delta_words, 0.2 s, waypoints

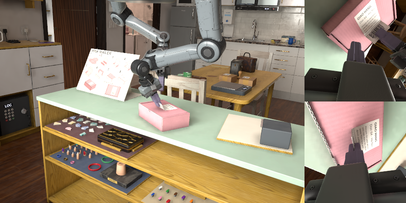R 45 412 1274, 43 87 25, 75 -50 43, 0. L 61 370 1398, -3 83 -56, -25 -54 -80, 0. Base. Camera 509, 1 30 95, 100 -4 0

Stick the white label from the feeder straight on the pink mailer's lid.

R right 1 near 1 close 1 L right 25 down 8 near 34 tipaway 0 B500500500
